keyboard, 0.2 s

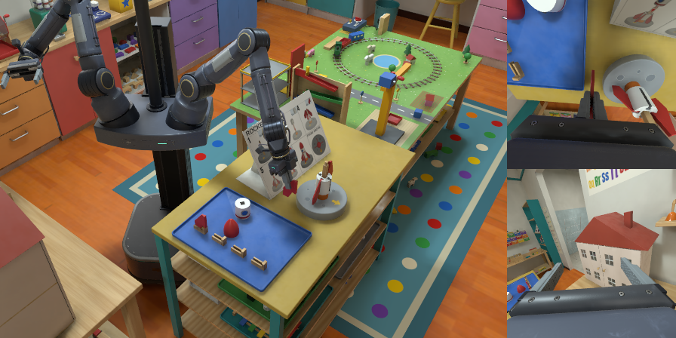R -859 898 1533, 13 7 -99, -99 10 -13, 110. L 136 1164 1271, 27 94 -21, 60 0 80, 5. Base. Camera 1328, 0 65 76, 100 0 0

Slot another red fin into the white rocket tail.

L> d39 r11 w38 x5
